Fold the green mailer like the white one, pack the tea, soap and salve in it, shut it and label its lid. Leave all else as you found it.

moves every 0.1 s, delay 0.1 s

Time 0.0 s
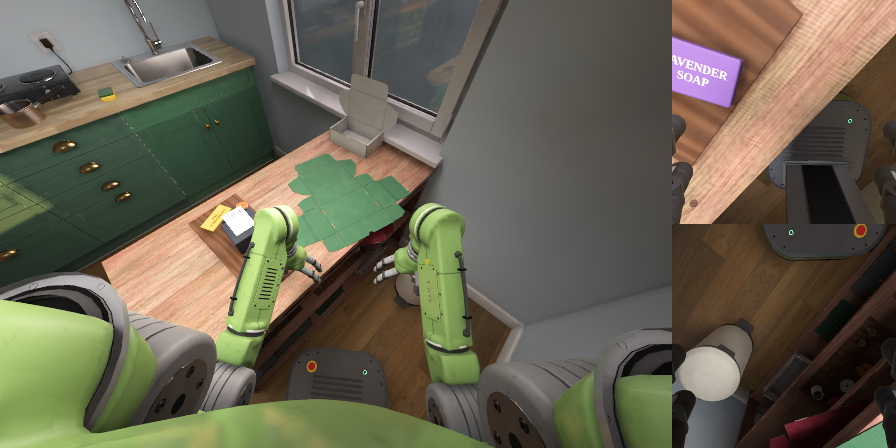C555 R546649309500600500401500510126t518426647i518574647m482574647r482426647e549614237 L468658317500600500599500490126t518574647i518426647m482426647r482574647e450615245

R500500499 L500500499
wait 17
R500500501 L500499501t500499500i500501500m500501500r500499500
R499503506502500500500t500506500i500494500m500494500r500506500 L501498506502500500500t500494500i500506500m500506500r500494500
R499507513505500499500t500512500i500489500m500489500r500511500 L503498512505500499500t500488500i500512500m500512500r500488500
R499513521509500499500t500511500i500489500m500489500r500511500 L505497521509500499500t500489500i500511500m500511500r500489500
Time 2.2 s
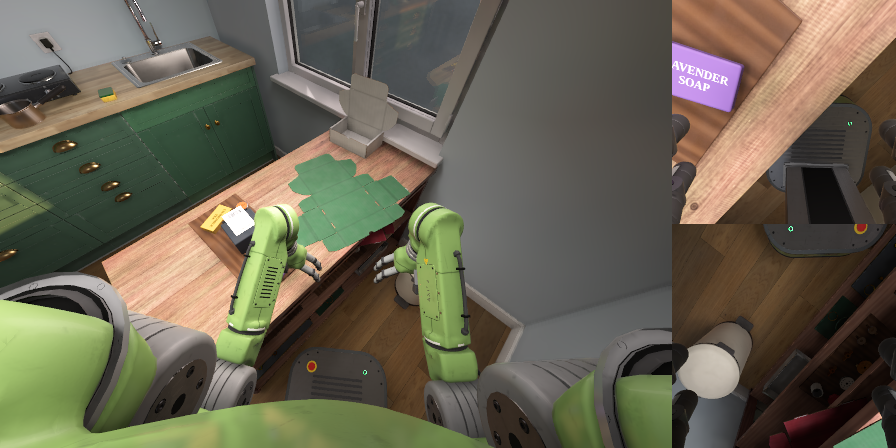C555 R546650312500600503401500510119t518433647i518567647m482567647r482433647e549617239 L469658320501600503599500490118t518567647i518433647m482433647r482567647e450616246

R499516528511500499500t500509499i500490499m500490499r500510499e500524508 L506497527511500499500t500491500i500511500m500511500r500489500e501506505
R498514525510500499500t500506500i500489500m500489500r500511500 L505497524510500499500t500494500i500511500m500511500r500489500
R498510518507500500500t500505500i500489500m500489500r500511500e500508502 L503497516507500499500t500495500i500511500m500511500r500489500e502510507
R499504509504500500500t500505500i500488500m500488500r500512500 L502497508504500500500t500495500i500511500m500511500r500489500
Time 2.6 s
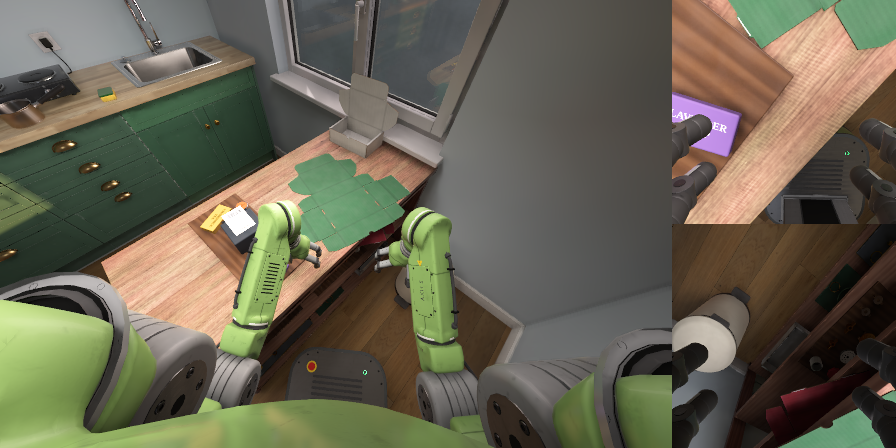C555 R546656322502599516401500510095t518443647i518554647m482554647r482446647e549624241 L471656330502599516599500490094t518557647i518447647m482447647r482553647e451619249

R500501501502500500500t500507500i500489498m500489498r500511498 Lt500493500i500511497m500511497r500489497
R500499499t500508500i500489493m500489493r500511493 Lt500492500i500511493m500511493r500489493
Rt500508500i500488487m500488487r500512487 Lt500492500i500512487m500512487r500488487
Rt500509497i500488486m500488486r500512486 Lt500491497i500512487m500512487r500488487
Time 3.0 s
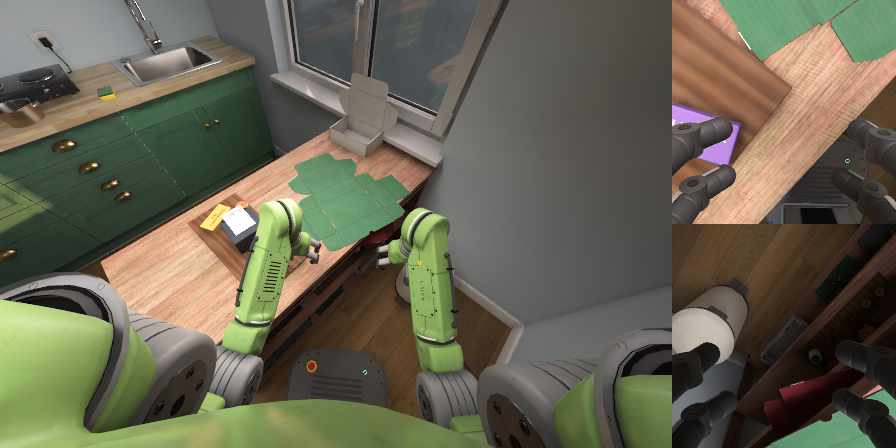C555 R546656323502598517401500510066t518453647i518535637m482535637r482465637e549624241 L471655331502598517599500490066t518546647i518465637m482465637r482535637e451619250

Rt500509493i500490491m500490491r500510491 Lt500491493i500510491m500510491r500490491
R500499498t500509490i500497496m500497496r500503496 L499500499t500491490i500503496m500503496r500497496
Rt500511487i500498499m500498499r500502499 Lt500489487i500502499m500502499r500498499
Rt500510492 Lt500490491
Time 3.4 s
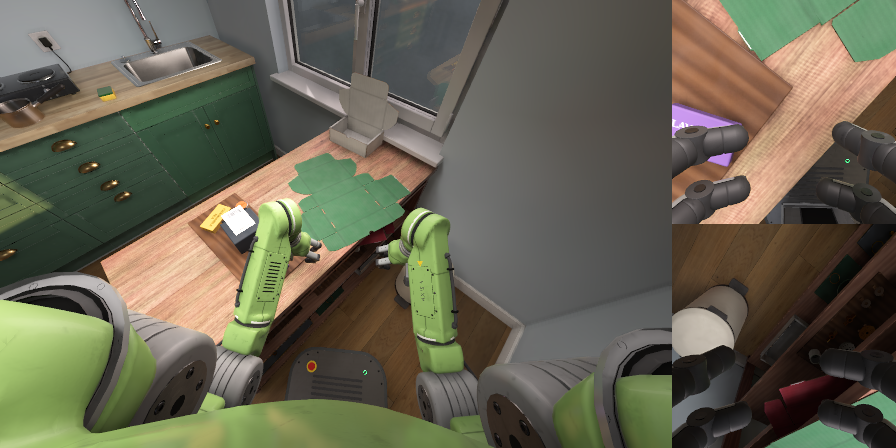C555 R546655323502598517401500510048t518466636i518529631m482529631r482471631e549624241 L471655330502598517599500490047t518534636i518471631m482471631r482529631e451620250

Rt500506501i500491497m500491497r500509497 Lt500494500i500509497m500509497r500491497
Rt500494506i500499500m500499500r500501500 Lt500506506i500501500m500501500r500499500
Rt500497499 Lt500503500
Rt500502494 Lt500498495
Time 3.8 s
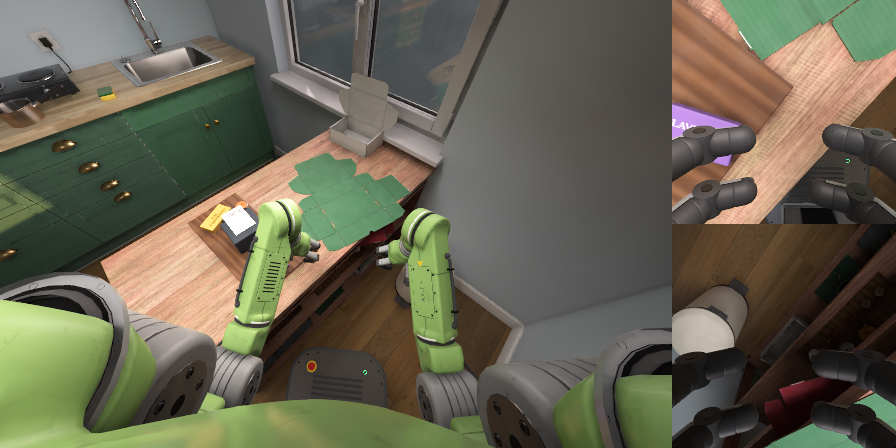C555 R546655323502598517401500510044t518466636i518526630m482526630r482474630e549624241 L471655330502598517599500490044t518534636i518474630m482474630r482526630e451620250

Rt500505494 Lt500495494 B500498502
Rt500500499i500499500m500499500r500501500 Lt500499498i500503499m500503499r500497499 B501492509
Rt500506497i500490496m500490496r500510496 Lt500493497i500511496m500511496r500489496 B503483519
Rt500502500i500501500m500501500r500499500 Lt500499500i500499500m500499500r500501500 B504474529
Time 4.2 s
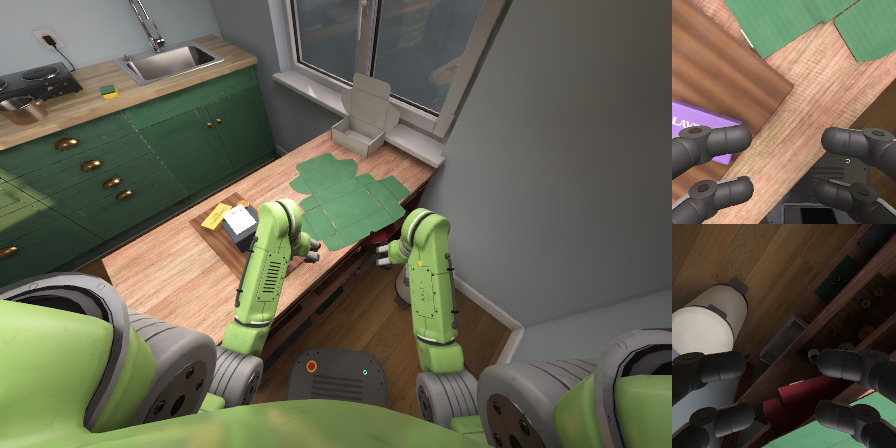C555 R546655323502598517401500510038t518471631i518525630m482525630r482475630e551624241 L472656330502598517599500490036t518528631i518476629m482476629r482524629e453620250

Rt500501500i500503501m500503501r500497501 L504499499 B506465537
B508457545
B509450554
B510445560
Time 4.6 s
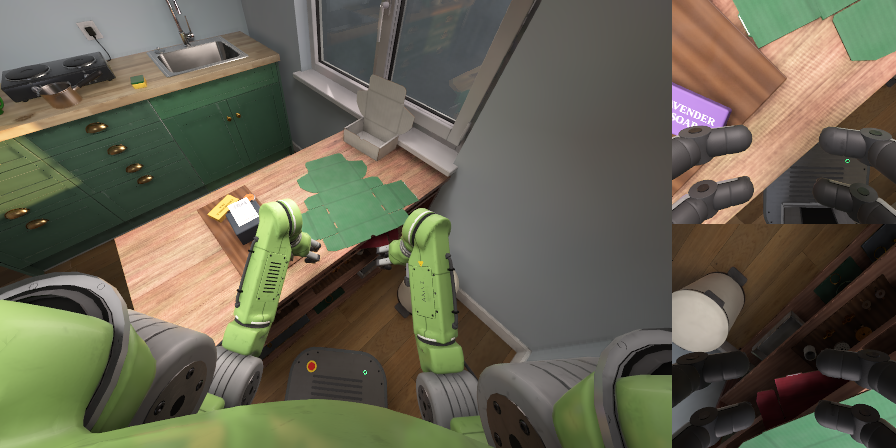C555 R546655323502598517401500510040t518472631i518528631m482528631r482472631e549624241 L471655330502598517599500490039t518528631i518473630m482473630r482527630e451620250

B512441565
B513438568
B513436571
B513434572
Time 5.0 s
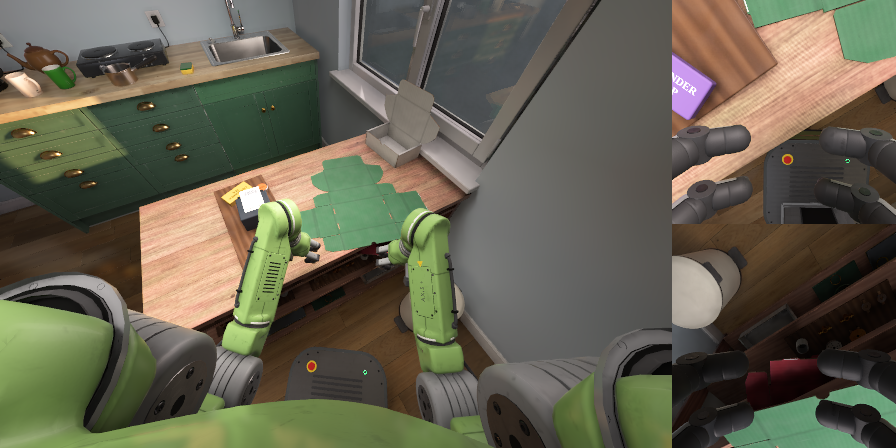C555 R546655323502598517401500510040t518472631i518528631m482528631r482472631e549624241 L471655330502598517599500490040t518528631i518472631m482472631r482528631e451620250

B513435572
B513436570
B512439567
B511443562
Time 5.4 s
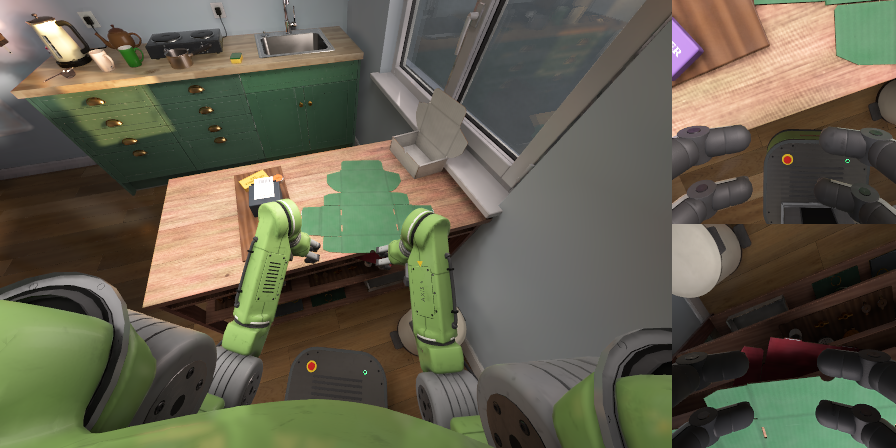C555 R545655323502598517401500510040t518472631i518528631m482528631r482472631e548624242 L471655330501598517599500490040t518528631i518472631m482472631r482528631e450620250

B510449556
B509456549
B507463541
B505470532
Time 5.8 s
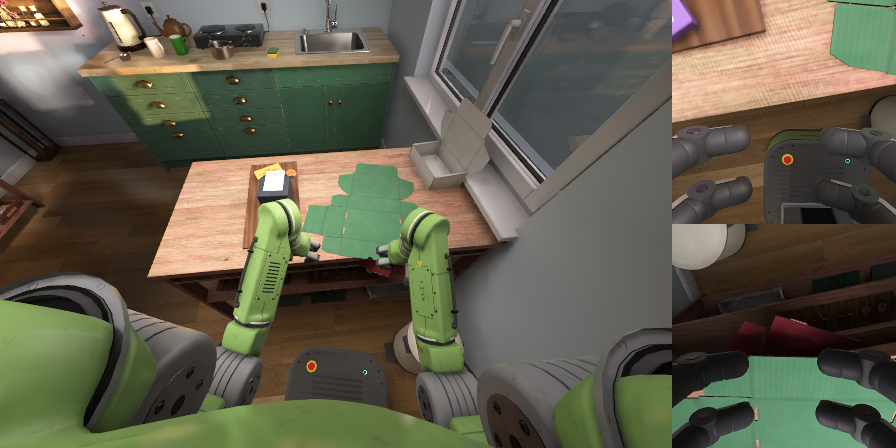C555 R545656323501599517401500510040t518472631i518528631m482528631r482472631e546624240 L470655330501598517599500490040t518528631i518472631m482472631r482528631e448620250

B503479523
B501488514
hold
hold
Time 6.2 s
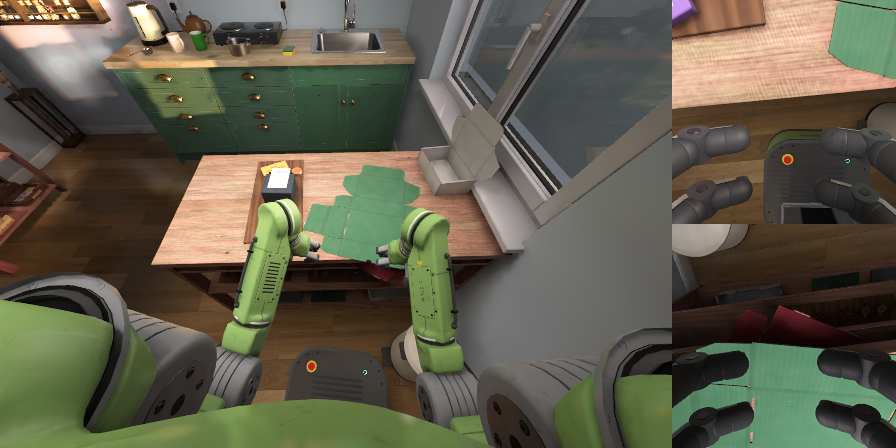C555 R545655323501598517401500510040t518472631i518528631m482528631r482472631e548624241 L470655330501598517599500490040t518528631i518472631m482472631r482528631e450619249

hold
hold
hold
hold
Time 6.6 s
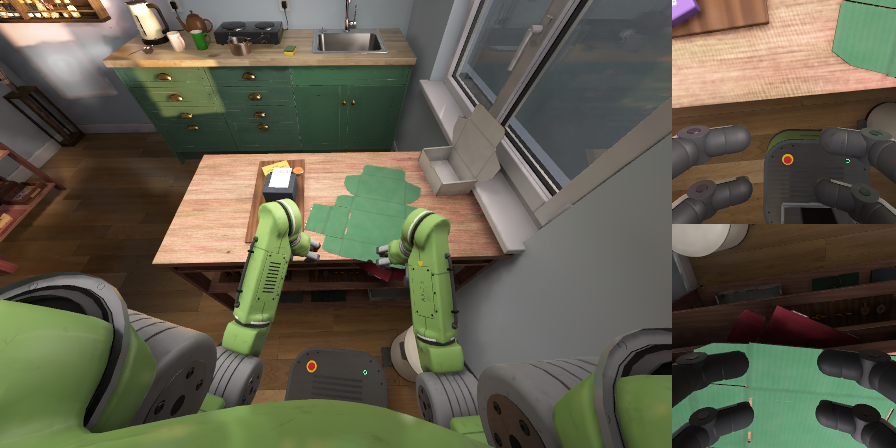C555 R546655323502598517401500510040t518472631i518528631m482528631r482472631e549624241 L471655330502598517599500490040t518528631i518472631m482472631r482528631e451620249

hold
hold
hold
R501500507 L505501504
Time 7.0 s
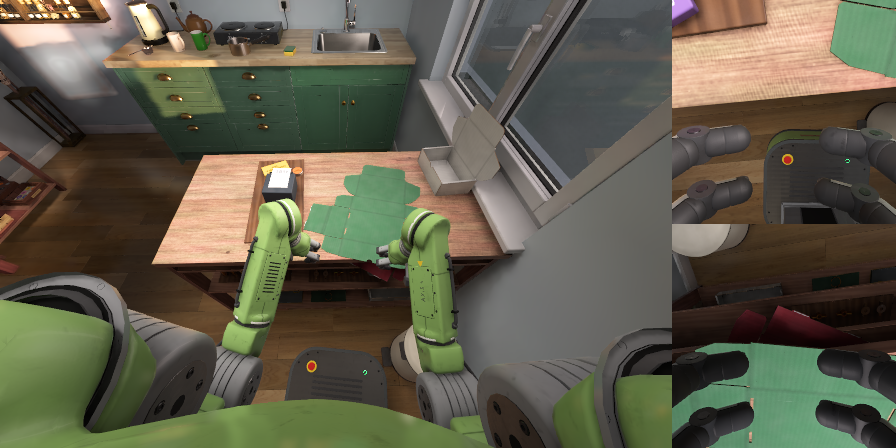C555 R546655323502598517401500510040t518472631i518528631m482528631r482472631e549624241 L471655330502598517599500490040t518528631i518472631m482472631r482528631e451620250

R504501516501501500500 L512502511499501500500
R507503529502502501500 L522504521498502499500
R509505539502502501500 L530505529497502499500
R510505547503502501500 L535507533496503499500
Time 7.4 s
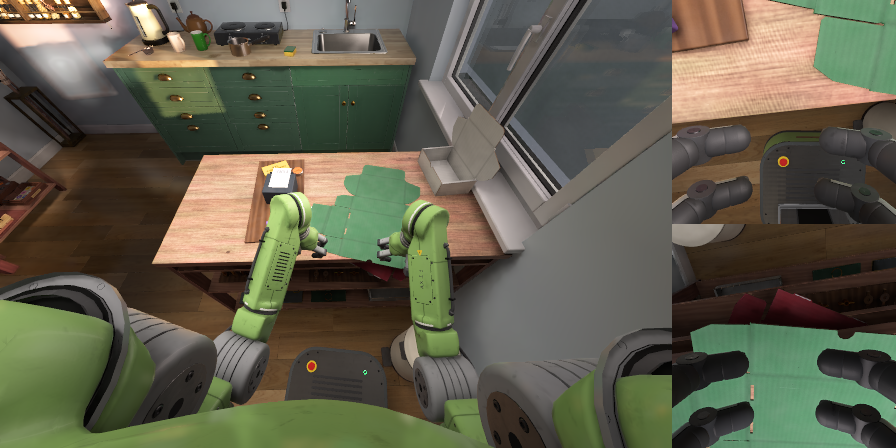C555 R548657334501598519401499512040t518472631i518528631m482528631r482472631e549625252 L479657339502599514599499488040t518528631i518472631m482472631r482528631e455619261

R511505550503502500500 L537507535496503499500
R511505549504502500500 L537506535497503498500
R511505549504503501500 L537506534497503498500
R511505549504503501500 L537506534497503498500
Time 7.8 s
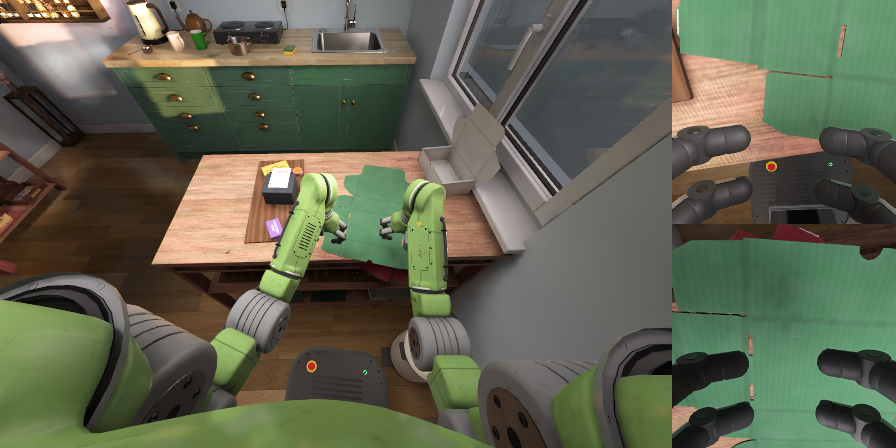C555 R553660355501598522401497515040t518472631i518528631m482528631r482472631e550624268 L495661353504600507599498483040t518528631i518472631m482472631r482528631e464616279

R511504549504502501500 L538506535498503498500
R511505549504502501500 L538507535498503498500
R511505549504503501500 L537507535497502498500
R511505549504503501500 L536506533497502498500
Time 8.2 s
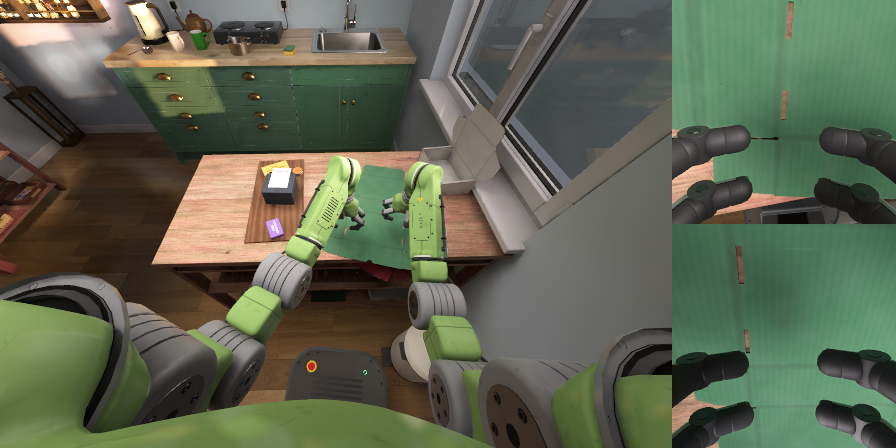C555 R558662376500597526402495519040t518472631i518528631m482528631r482472631e552620285 L511664368505600502598495480040t518528631i518472631m482472631r482528631e474609297

R510504549504502500500 L533505531498503498500
R510504547504502500500 L525504523
R509503543504502501500 L516502514500501499500
R506502532504502501500 L507500506
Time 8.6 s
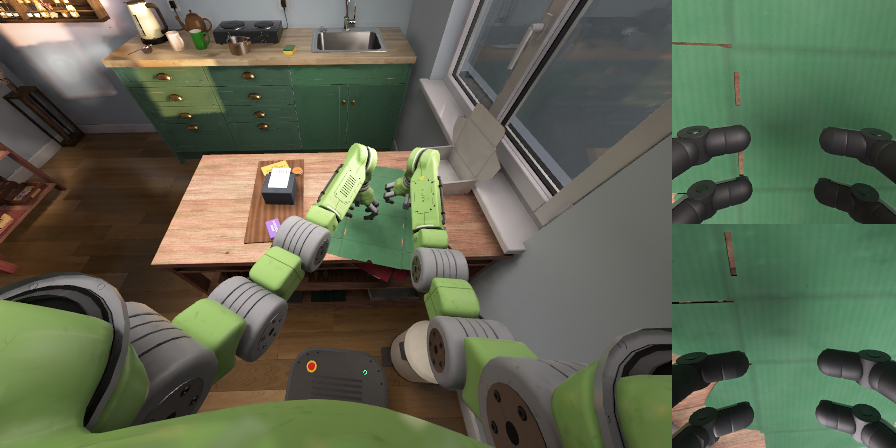C555 R562665396500596529403494522040t518472631i518528631m482528631r482472631e555610301 L522666377506600498597494477040t518528631i518472631m482472631r482528631e483599310

R504500521
R501500509
L499499498500500499500
hold
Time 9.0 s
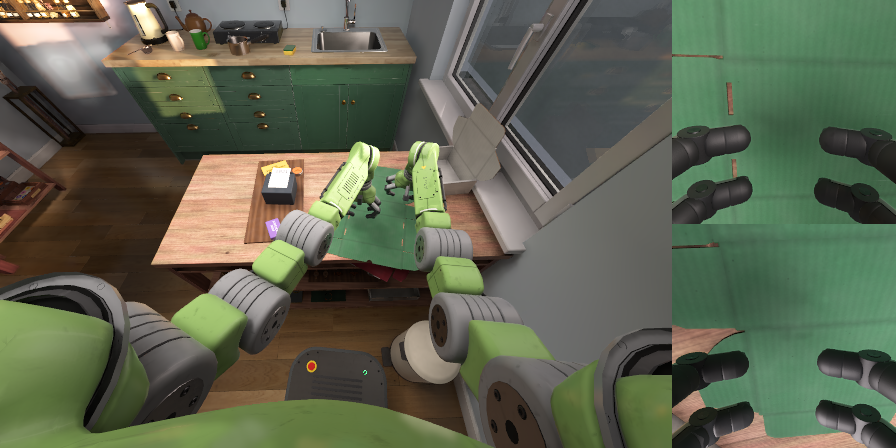C555 R564665403500595531403493523040t518472631i518528631m482528631r482472631e556606306 L523666378507600498597493477040t518528631i518472631m482472631r482528631e483599310

R499499499
hold
hold
L498499498
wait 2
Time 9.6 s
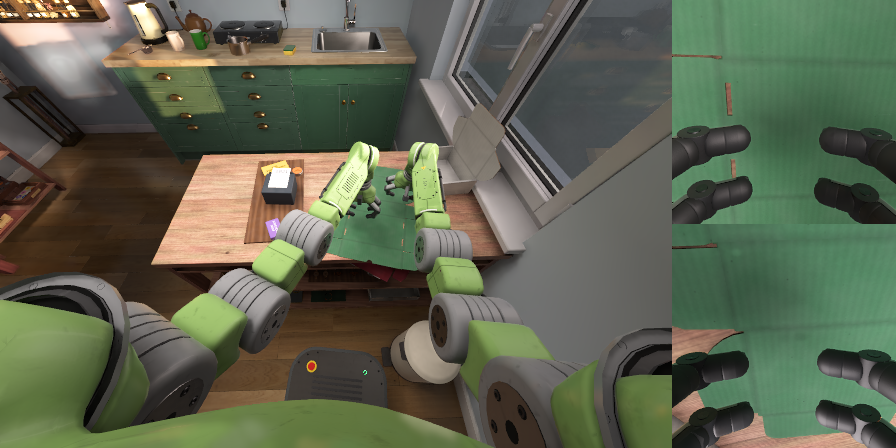C555 R564665403500595531403493523040t518472631i518528631m482528631r482472631e556606306 L523666378507600498597493477040t518528631i518472631m482472631r482528631e483599310

hold
R497506500 L497506500
R495514501 L495514502
R493524503500501500500 L493524503
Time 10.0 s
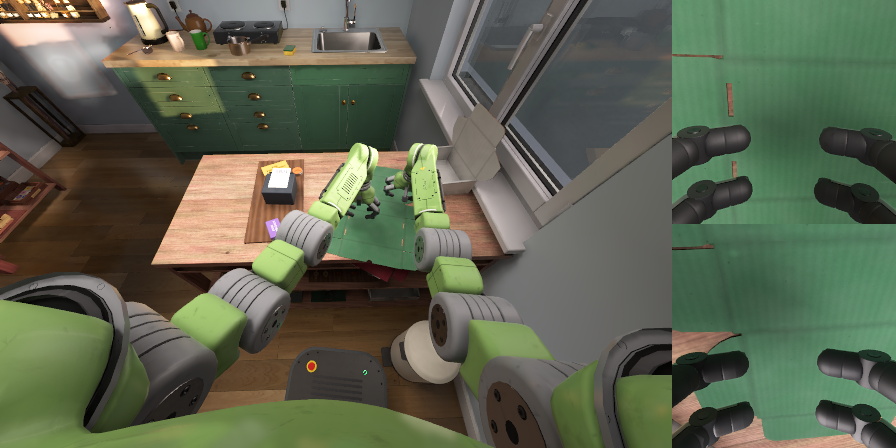C555 R563668403500595531403493523040t518472631i518528631m482528631r482472631e555606306 L522669379507600498597493477040t518528631i518472631m482472631r482528631e483600311

R493528504 L493529504
R495526502 L494527503501501500500
R497520500 L496520501
R498512498 L498512498
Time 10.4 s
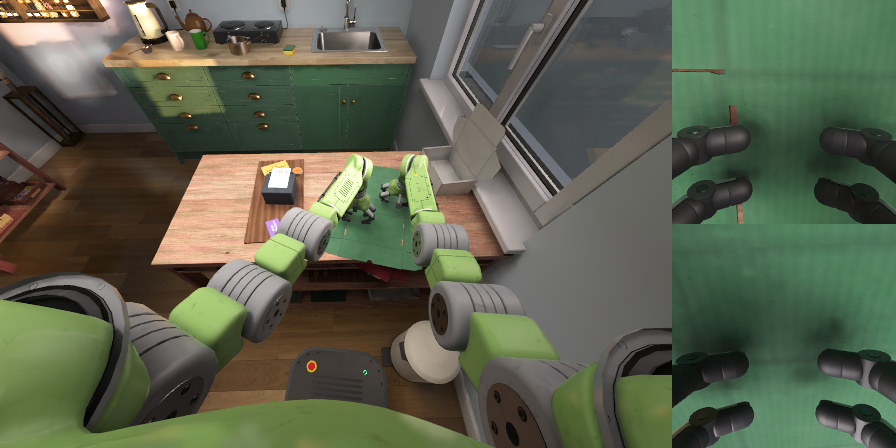C555 R561680405501595531403493523040t518472630i518528631m482528631r482472631e554605309 L520681380506600498597493476040t518528631i518472631m482472631r482528631e483600313

R499506498 L499505498
R499506497 L499504498
R499506497500500500500
hold
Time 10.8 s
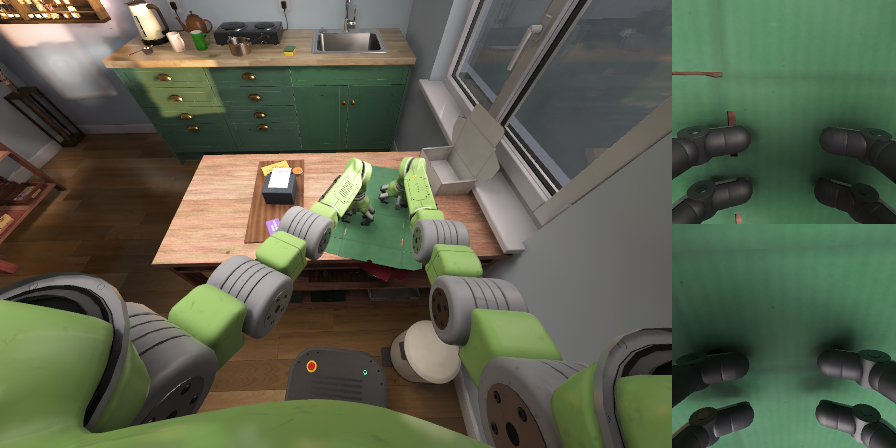C555 R561680406502595532403494523039t518473629i518528631m482528631r482472631e555604311 L520682382506600499597493476039t518528631i518473630m482473629r482528631e483600315

Rt500499502 L499503497
R500505493500501501500t500499503 L500503495i500499502m500499502
R501505488500502501500 L501503492499502499500
R504505481500504501500t500498503 L502503486499504499500i500498502
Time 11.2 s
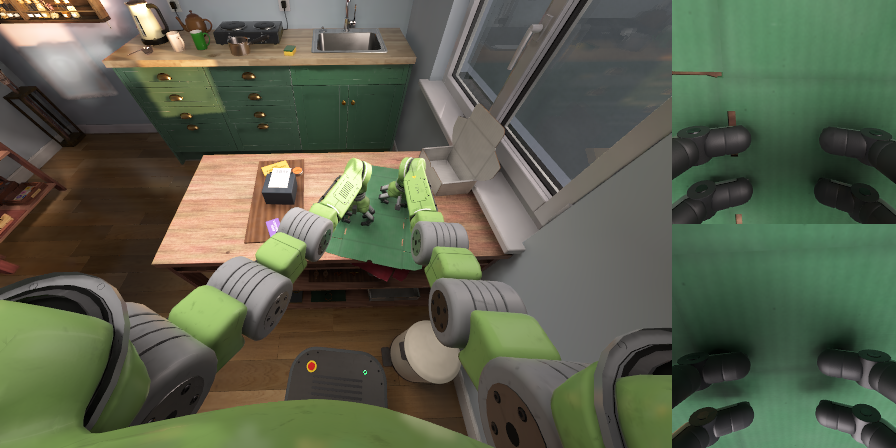C555 R562680403502595532403494525038t518474630i518528631m482528631r482472631e554607308 L521681380507600499596493475040t518528631i518472630m482472630r482528631e483601313

R507506474500505501500 L503503480499504500500m500499502
R508505469500505501500t500496503 L504503477499505500500
R509505468500506501500t500495504 L505503477499506500500m500498502
R510505469500506501500 L505504477499505500500
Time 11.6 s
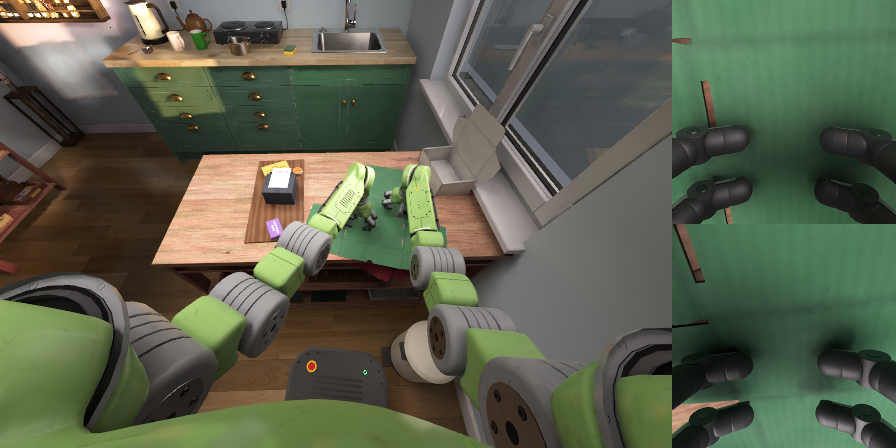C555 R565680394504595532405494531037t518474630i518528631m482528631r482472631e555618297 L522681374506600499595494468040t518528631i518472631m482472630r482528631e482607307

R510506469499506501500t500494503 L505504478499505499500
R509506469499506501500 L505504478499506499500
R509505469499506501500t501493503 L505504478499506500500
R509505468500506500500 L505504477499505500500i500500501m500499502
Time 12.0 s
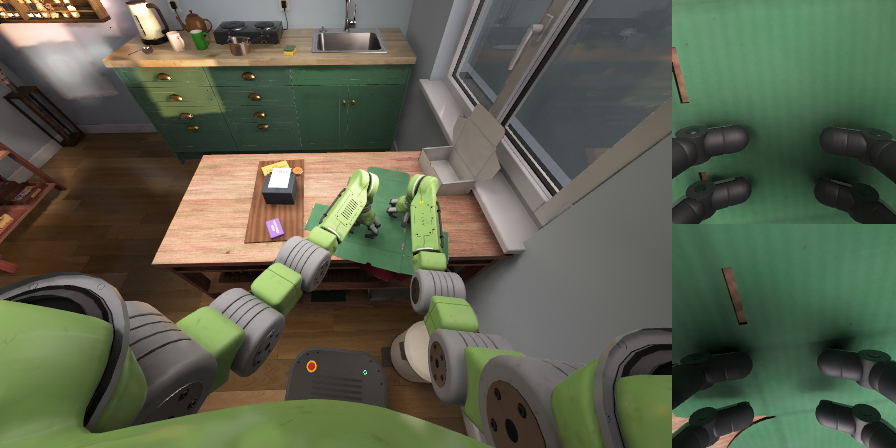C555 R569680383506595531408493539038t518474630i518528631m482528631r482472631e555625286 L525681366506600498592494460041t518528631i518471631m482472630r482528631e482612300

R509505468500506500500t501493503 L506504477499505500500
R509505468499506501500t500493503 L505504477499505499500
R509505469499506501500t500492504 L505504478499506499500
R509505469499506500500e499507475 L505504478499506500500e499506493
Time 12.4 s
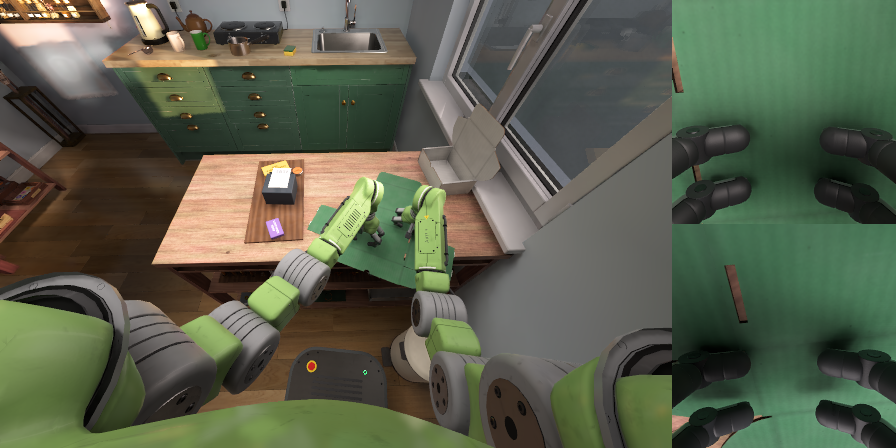C555 R572680371509595531411493546039t519473630i518528631m482528631r482472631e555630276 L527681358506600498588494453040t518528631i518472631m482472630r482528631e481615295

R509505469500506500500 L505504478499505500500
R508505470500506500500 L505504478499505499500
R507505472499506501500t500492504 L504504479499505500500
R506505477499504501500 L503504484499503500500
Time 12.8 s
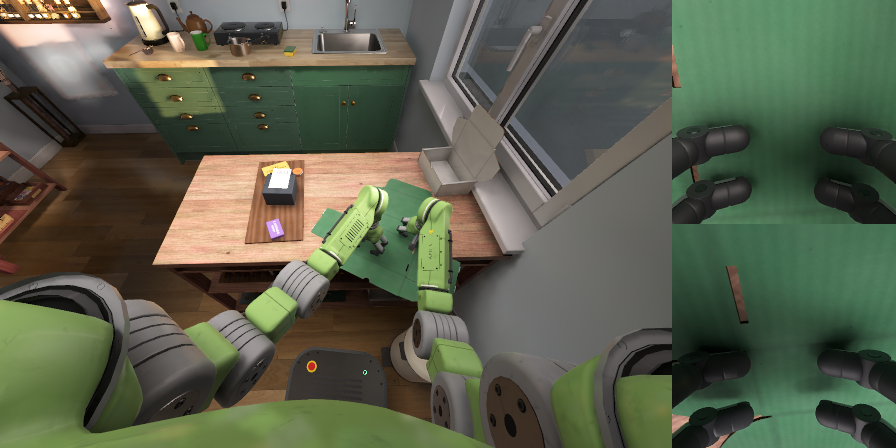C555 R575681359511595530416493554039t519473630i518528631m482528631r482472631e554633267 L529682350505600498584494446040t518528631i518472631m482472631r482528631e480618289

R505504484500503500500t500488504i500503500m500503500r500497500 L503504488499502499500
R504499489t500486503i500504500m500504500r500496500
R503493492499501502500t500485503
R506486488499499505500t500488502 L499504497499500500500m500499502
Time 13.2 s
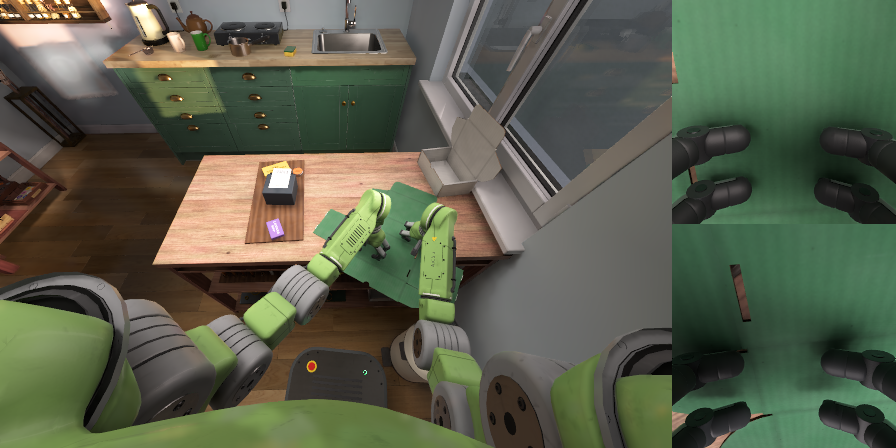C555 R577680356511595529417493555052t518463633i518531631m482531631r482469631e554634263 L530682348506600497583494445040t518528631i518472631m482472630r482528631e480619288

R511481485500498508500t500497500
R517485478499498512500t500507498
R520489474498498515500t500509498
R522493471497498516500t500507498
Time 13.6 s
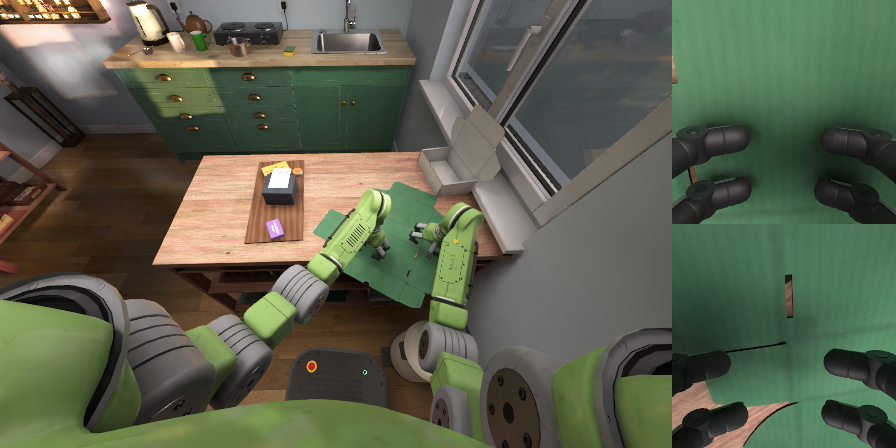C555 R582673347495596528418480553051t518465632i518532631m482532631r482468631e558632260 L530682348505600497583494445040t518528631i518472631m482472630r482528631e480619288

R522494471497497516500
R521494471498497516500
R519495474498497515500
R515497480498498511500 Lm500500502
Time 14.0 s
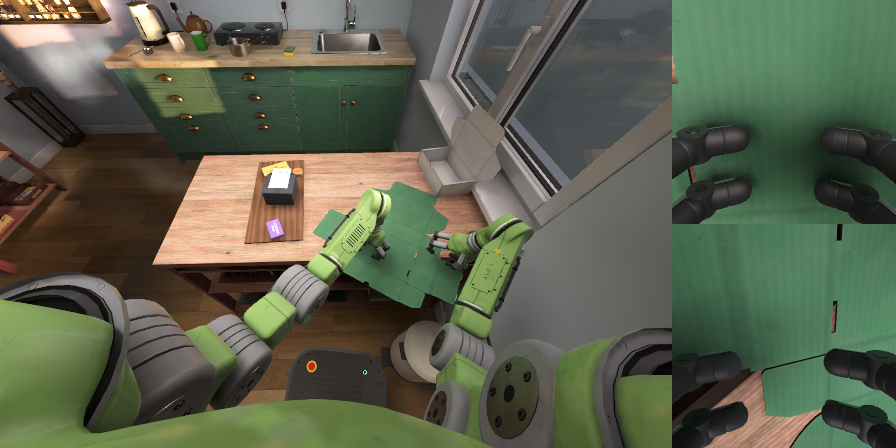C555 R592671334469592525423461550048t518468631i518532631m482532631r482468631e564630259 L530682348505600497583494445040t518528631i518472631m482472630r482528631e480619288

R510497487498499507500
R504498493
R501499498
R499500500500500500500
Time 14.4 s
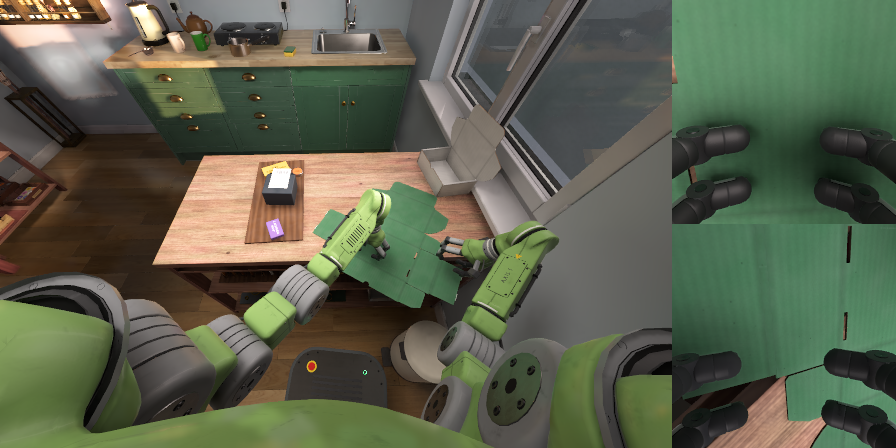C555 R593670332465591523425458550048t518468631i518532631m482532631r482468631e566629260 L530682348505600497583494445040t518528631i518472631m482472631r482528631e480619288

hold
hold
R501500503501500497500
R503502507501500495500
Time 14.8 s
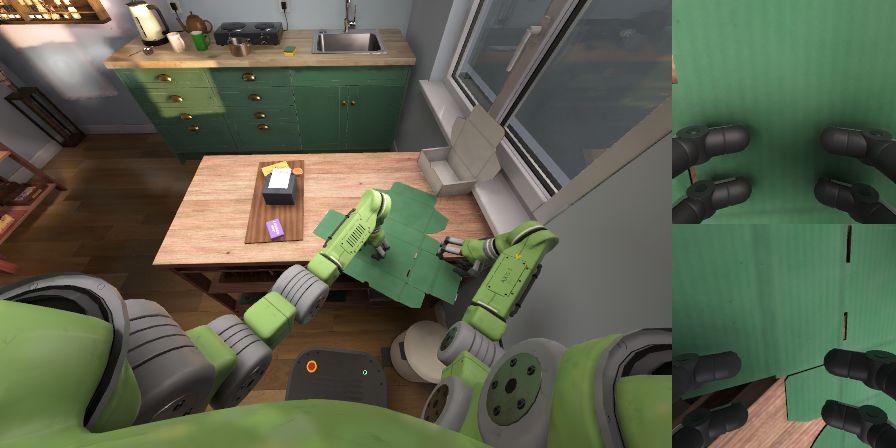C555 R594671333466591524424458550048t518468631i518532631m482532631r482468631e566629260 L530682348505600497583494445040t518528631i518472631m482472631r482528631e480619288

R506504514502501491500
R508506519504502488500
R508507521505502486500
R508509519504502487500
